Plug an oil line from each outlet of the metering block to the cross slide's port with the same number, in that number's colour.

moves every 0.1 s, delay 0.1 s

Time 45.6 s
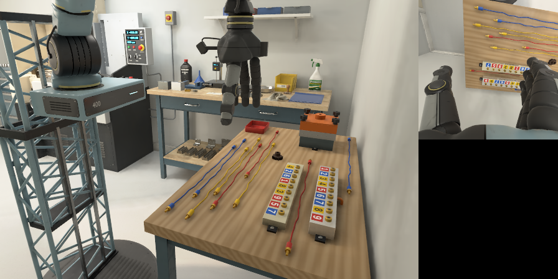C521 R518541417500600500534500594152t500408676i530590678m500590678r470590678e430405452

hold
Ri500503499r500503499
Ri500513494r500513494
Ri500520490r500520490
Ri500528482r500528482
Ri500522485r500522485
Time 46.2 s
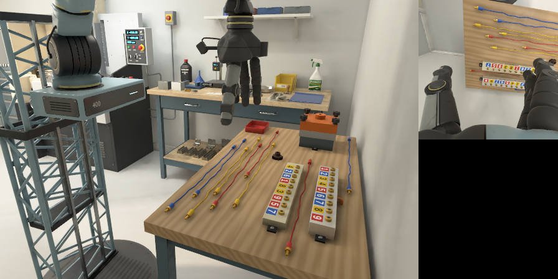C521 R518541417500600500534500594152t500408676i530605671m500590678r470605671e430405452

Ri500515489r500515489
Ri500507494r500507494
hold
Ri500502498r500502498
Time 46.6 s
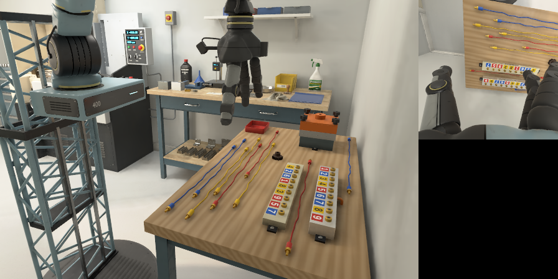C521 R518541417500600500534500594152t500407676i530622660m500590678r470622660e430405452

Ri500505496r500505496 B505500500
B516500500
Ri500502498r500502498 B526500500
B526500500
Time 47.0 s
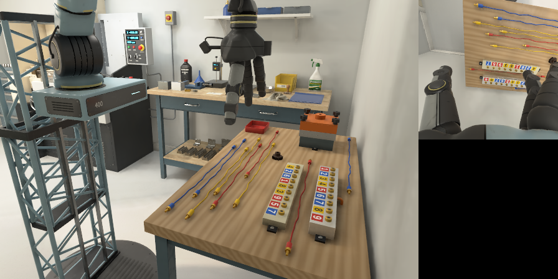C521 R522541416501600500534500594152t500407676i530625656m500590678r470625656e433404451

B515500500
hold
hold
hold
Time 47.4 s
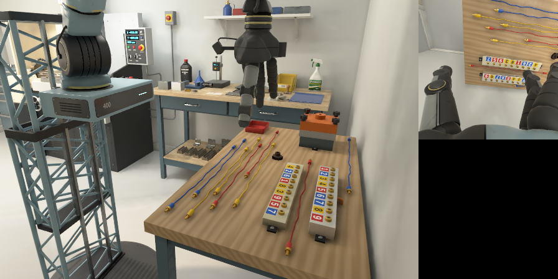C521 R527541414500600500534500594152t500407676i530625657m500590678r470625657e439405448

hold
hold
hold
R502493501t500503500m500498500
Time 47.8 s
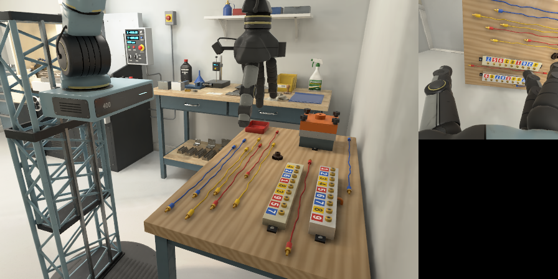C521 R527541414500600500534500594152t500407676i530625657m500590678r470625657e439405448

R505487502t500506500m500494500
R509488506t500509500m500491500
R514494509500499500500t500510500m500490500
R522502512500498499500t500510499m500490499
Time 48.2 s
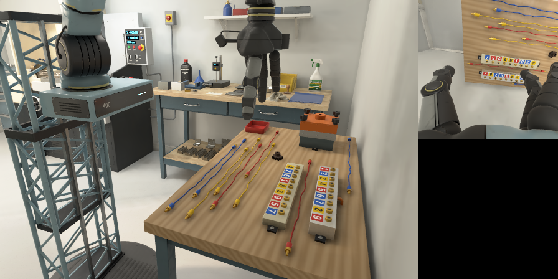C521 R531537416500600500533500594141t500416676i530625657m500581679r470625657e440404450

R527510516500497499500t500509499m500490499
R532517519501495498500t500507500m500489500
R536521521501494498500t500506500m500489500
R537524522501493498500t500506500m500489500
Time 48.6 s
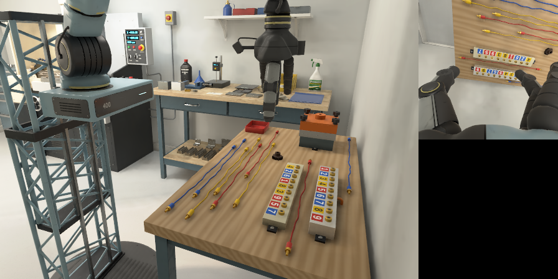C521 R542542423502600501528499596121t500425676i530625657m500569678r470625657e447408448

R537525522501493497500t500507500m500489500
R537526522501492496500t500508500m500489500
R536526522501492496500t500508499m500488500
R537526522501491496500t500509500m500488499
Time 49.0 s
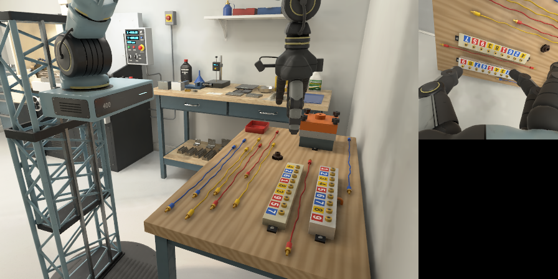C521 R561555434505600503516496599098t500433676i530625657m500554678r470625657e463419444

R538526522501491496500t500509500m500488494
R538526522502491496500t500509500m500488489
R537526522502490496500t500509500m500489485
R536526521502490496500t500509500m500490488
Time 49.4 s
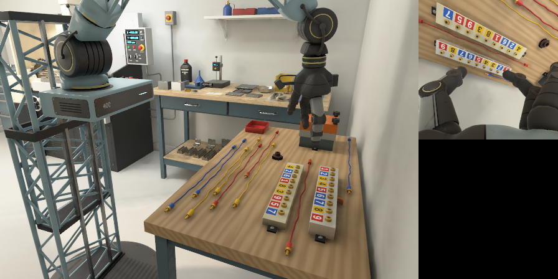C521 R577566444509599506501493600072t500443676i530625657m500538667r470625657e477430442

R537526522502491496500t500509498m500490492
R538525522502491496500t500510493m500490497
R538526521502491496500t500511488m500494499
R537526521503491496500t500511485m500495500
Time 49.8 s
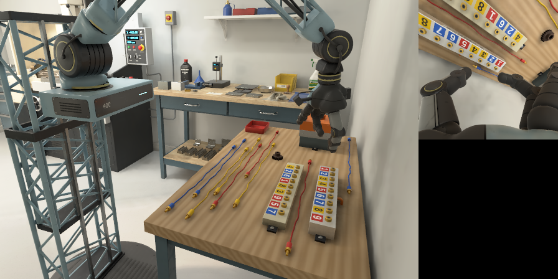C521 R594577454512599511487491599048t500455670i530625657m500527660r470625657e489445441

R537526522503492497500t500511487m500497500
R537526522502493497500t500510492m500497500
R537526522502493497500t500508497
R535525520502494497500t500506500
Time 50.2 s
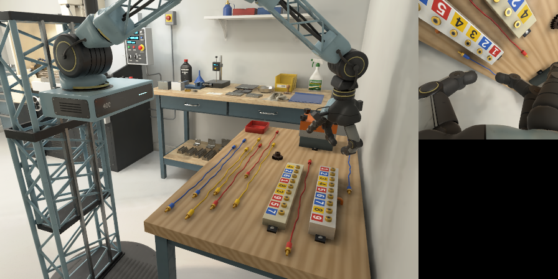C521 R608588462513598516477488596034t500467657i530625657m500524660r470625657e498458442

R532524517501495497500t500505501
R526523514501496498500m500499500
R521521512501497498500t500504499i500497503m500495498r500497503
R514519508t500502500i500499500m500501500r500499500
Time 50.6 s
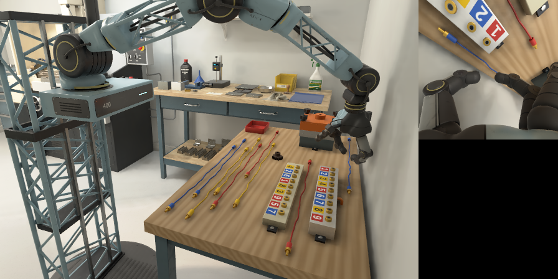C521 R620598470514597519469486594027t500472658i530625657m500523660r470625657e508475446

R508515504t500501499i500499500m500498499r500499500
R504508501t500501500i500501499m500503501r500501499
R503503499500499500500i500505496r500505496
Rt500500501i500505496m500502501r500505496
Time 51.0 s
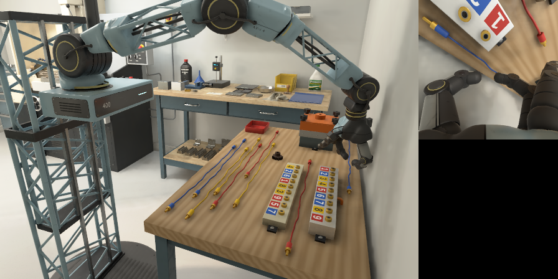C521 R623603472516597518469487594025t500475657i530622660m500523660r470622660e511482448

R502500499
hold
hold
R502507498
R503514498
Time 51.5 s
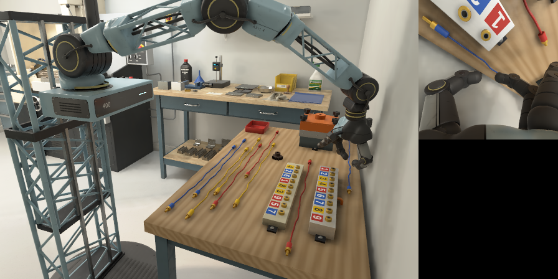C521 R623604472516597518470488594025t500475658i530623658m500523660r470623658e511482449

R504520498501498502500i500502498r500502498
R504520497502498502500t500499500
R503521496502498502500
R503519496t500498500
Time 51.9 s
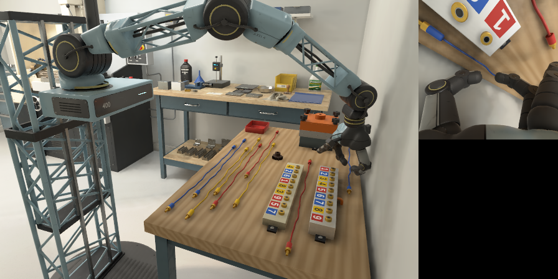C521 R624611472516597518470487595025t500476658i530623659m500523660r470623659e513488449

R503516496
R503513497
R503510496
R503510497t500497501
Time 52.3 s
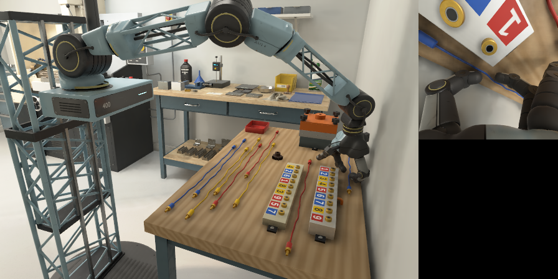C521 R624616472517597517471488595024t500476657i530623659m500523660r470623659e514490450

Rt500496502
Rt500495503
hold
Rt500494504
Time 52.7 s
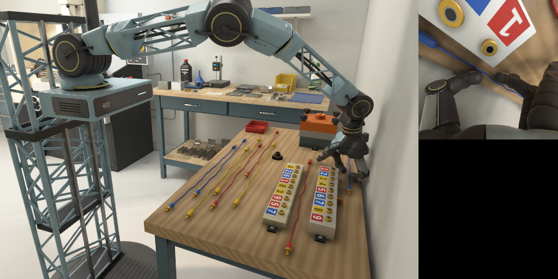C521 R624617472518597516471490595023t500477656i530623659m500523660r470623659e514490450

Rt500497503i500502498m500498500r500502498
R503506497t500501502m500495500
R503504497t500502502
Rt500502502m500495500
Rt500502502m500495500
Rt500502501m500495500
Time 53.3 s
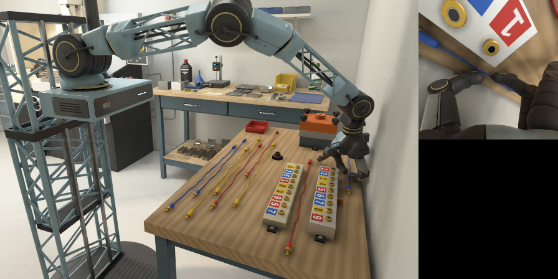C521 R624617471517597516471489595015t500480656i530622659m500518660r470622659e514490450

Rt500502501m500495500
R502505499t500502501m500495500
R502505499t500502501m500495500
Rt500502501m500495500
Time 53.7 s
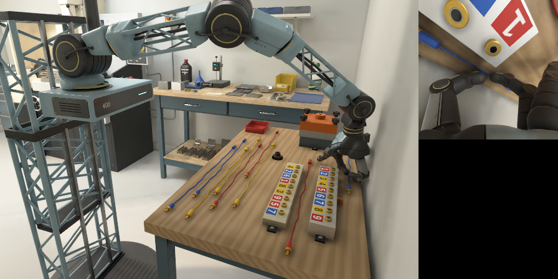C521 R624617471517597517471488595005t500484656i530622659m500512660r470622659e514491449

Rt500502502m500495500
R502506500t500503502m500495500
Rt500503501m500495500
Rt500503501m500500499
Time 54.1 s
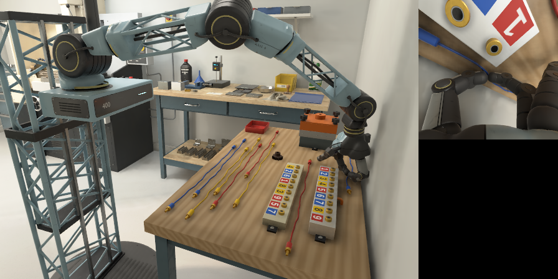C521 R624617471516597518470487595000t500487657i530622659m500509660r470622659e514491449

Rt500503501m500501500
Rt500503501
R501505500t500503501
Rt500498501
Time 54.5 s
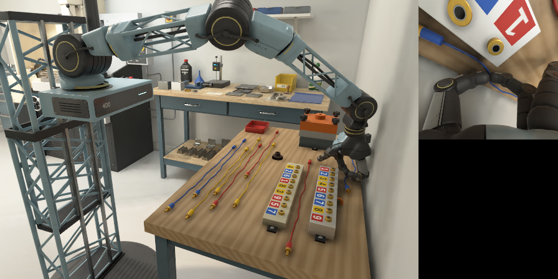C521 R624617471516597518470487595000t500491657i530622659m500510660r470622659e514492449

Rt500502499i500501499m500492496r500501499
Rt500506496i500497502m500485491r500497502
Rt500509494i500493505m500481488r500493505
Ri500492506r500492506
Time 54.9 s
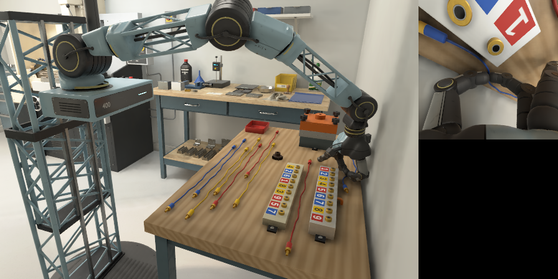C521 R624617471516597518470487594000t500490656i530616664m500509660r470616664e514492449

Ri500495504r500495504
Ri500498501r500498501
Ri500499500
Ri500499501r500499500
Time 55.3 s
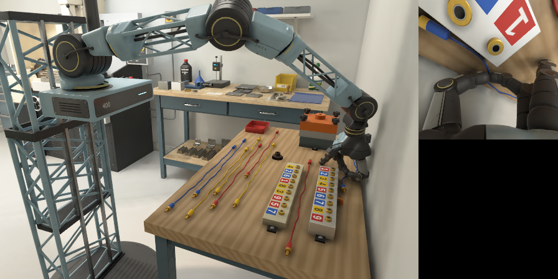C521 R624617471516597518470487594000t500490656i530609669m500509660r470609670e514492449

Ri500495503r500495503
Ri500493504r500493504
Ri500496502r500493504
R501503500i500495503
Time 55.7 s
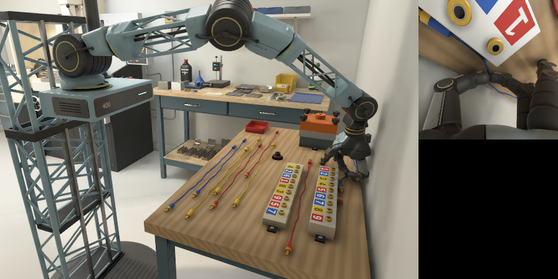C521 R624617471515597519470486594000t500490656i530607671m500509660r470603673e514493449

R501500500i500494503r500496502
R501495500r500496502
R501490499t500510494
R500485498i500494503r500497501
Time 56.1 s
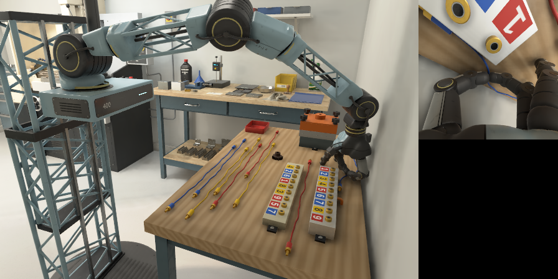C521 R624615471515597520469486594000t500490657i530602673m500509660r470599675e514492449

R500482498i500494503
R501481499m500481488r500498501
R501481499i500496502r500498501
R500483498
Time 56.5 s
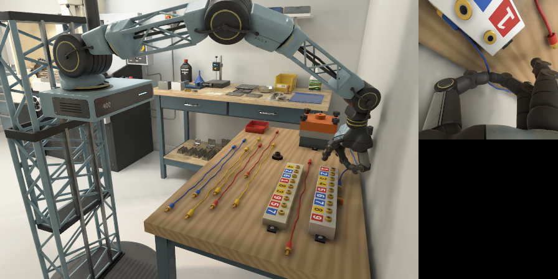C521 R625608472515597520469486594000t500491657i530596676m500509660r470596676e513487448

R500490498
Rt500511493
hold
hold
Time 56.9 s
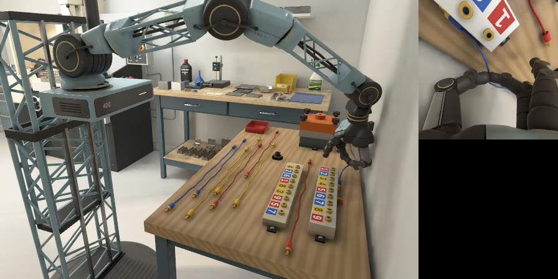C521 R624606471515597519469486594000t500491657i530595677m500509661r470595676e512485448

hold
R500491499m500480487
R499482500
R497474500
R496469500t500510494i500499500m500482489r500499500
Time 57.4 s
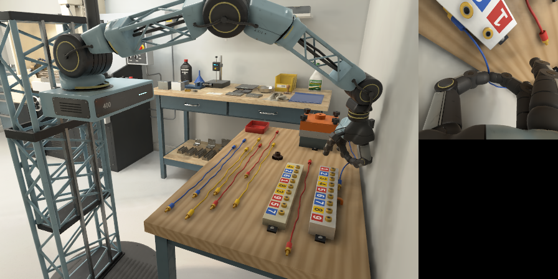C521 R624603471515597519469486594000t500491657i530595677m500509661r470595676e511483448

R496464501t500506496i500498500m500488492r500498500
R496460502t500505497i500499500m500490494
R496456502m500489493
R495455502i500501500m500490494r500501500
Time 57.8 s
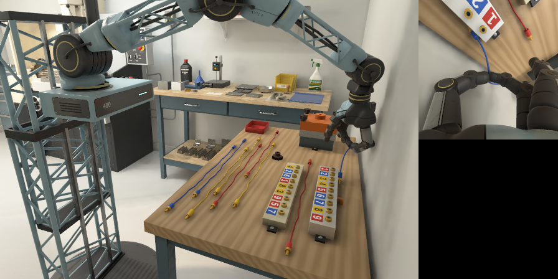C521 R623585472515597519469486594000t500490658i530593677m500509661r470593677e507470448

R495455501
R495455501
R495456502
R496456503500499501500
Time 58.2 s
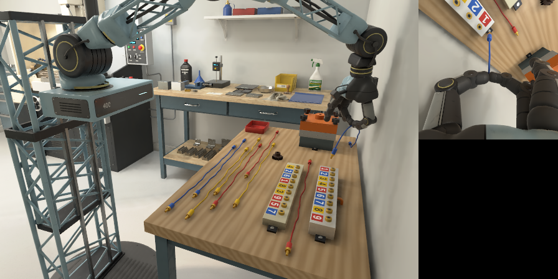C521 R620566473515597519469486594000t500490658i530594677m500509661r470594676e501458449

R496455503500497501500
R496455503499495501500t500506496m500488492
R496456502498494502500t500508495m500486491r500501500
R496455503498493502500t500509495m500484490
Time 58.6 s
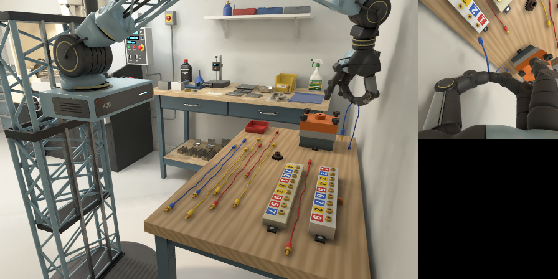C521 R618546474513597519464487592000t500490658i530594677m500509661r470594677e498451451

R496457503498492502500t500510494m500483489
R496457502498492502500t500511493m500481487
R496462502498493501500m500480486r500499500
R497467503498493501500
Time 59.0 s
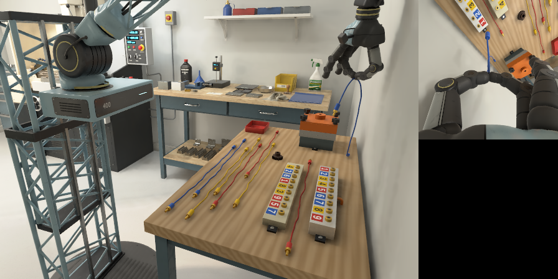C521 R617527475508598517454488588000t500491658i530594677m500509661r470595676e496446454

R497472503498494502500t500510493m500482488
R497476502499495501500t500509495m500484490
R497479502499495501500t500510494m500482489
R496477502498494501500t500509494m500484489
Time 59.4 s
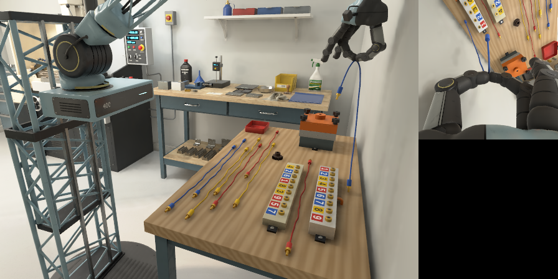C521 R615516476506599516446490584000t500491658i530594677m500509661r470594677e496445457

R496472505498493501500t500508495m500486491
R494468507498492501500t500507496i500499500m500488492r500499500
R489466509497491501500t500508495m500486491
R485467511497491501500t500509494i500500499m500484489r500501500
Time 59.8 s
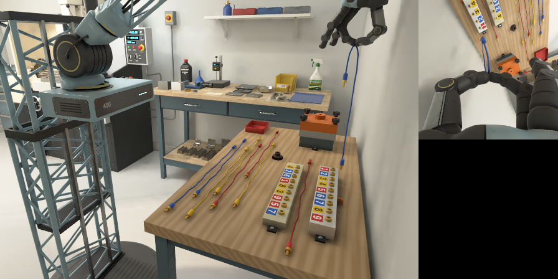C521 R613505478503599514439491578000t500491658i530594677m500509661r470594677e496444460

R479474515497491501500t500510493m500482488
R473484519497491501500t500511493m500480487
R468494522497491501500t500508495i500500501m500485491r500499500
R464501524497490501500t500509494i500500501m500484489
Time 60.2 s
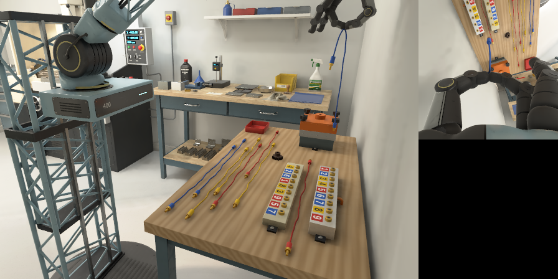C521 R604494484501600509428494570000t500491658i530594676m500509661r470595676e489435463

R463509524497490501500t500510493m500482488
R465516523497491501500t500511493m500480487
R469524519498491501500t500512492m500480486r500501500
R472530514498492501500i500501499
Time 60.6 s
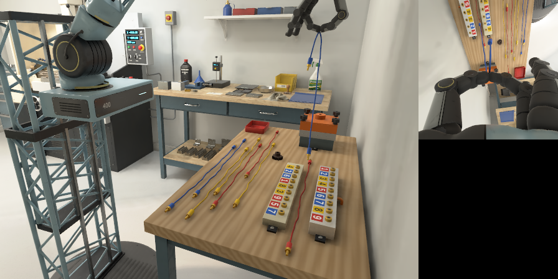C521 R587499495499600504418497557000t500491658i530594677m500508661r470594676e475421464

R475534505498493501500
R478536496499494500500
R479534485499495500500
R479531477499496500500
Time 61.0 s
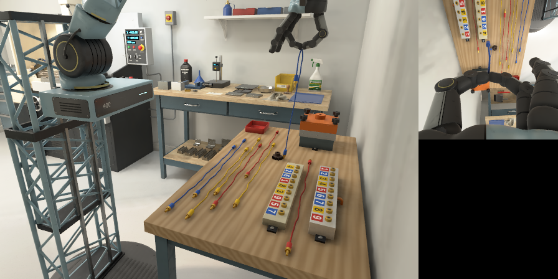C521 R577514496499600501413499549000t500491658i530594676m500508661r470595676e470417462

R479528472
R479526469
R480524467
R480523466
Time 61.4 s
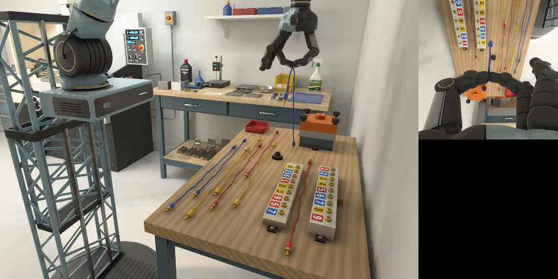C521 R568527484499600500411499546000t500491658i530595676m500508661r470595676e464415455

R481522466
R481523466t500511493m500481487
R481524466t500510493i500499501m500482488r500499500
R481525466t500507496i500498501m500488492r500498500
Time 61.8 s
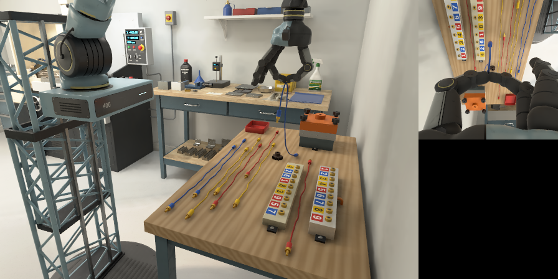C521 R560537469499600500411499546000t500491658i530595676m500508661r470595676e459414449

R482525467t500506496i500499501m500488493r500499500
R483526468m500489493
R483528469r500501500
R483529469r500501500
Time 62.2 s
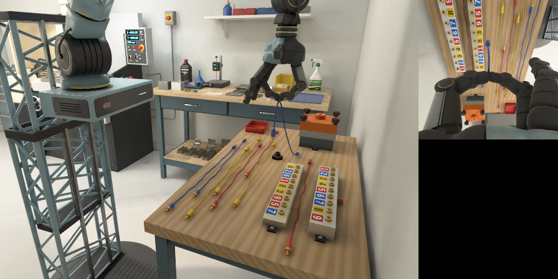C521 R553547456499600500411499546000t500491658i530594677m500509662r470593677e457415444

R484530470i500501499m500488493
R484531471m500489493
R485532472m500488493
R485533473m500489493
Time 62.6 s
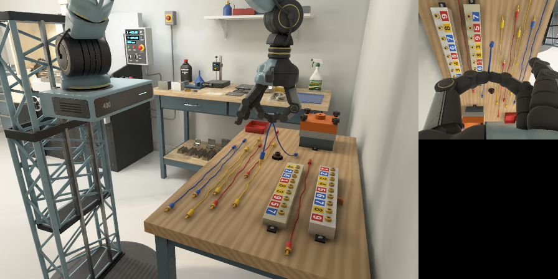C521 R545562442499600500411499546000t500491658i530594676m500509662r470594676e457419435

R486535475t500507496m500487492
R487536476t500508495m500486491
R488537478t500509494m500484489
R489538480t500510493m500482488
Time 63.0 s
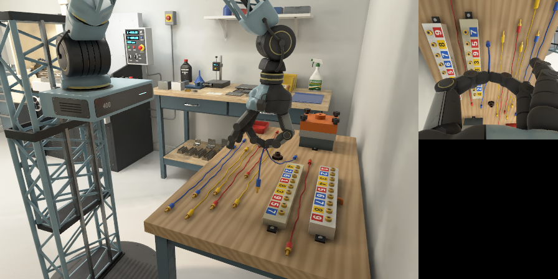C521 R539578431499600500411499546000t500491658i530595676m500509662r470594676e461426427

R491540483t500512493m500480487
R492542486t500512492m500480486
R494542489
R496540492
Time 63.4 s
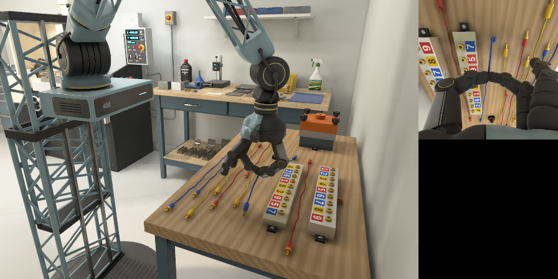C521 R536593424498600500411499546000t500491658i530595676m500509662r470594677e465433422

R497536496
R498530498
R499523499
R500517500
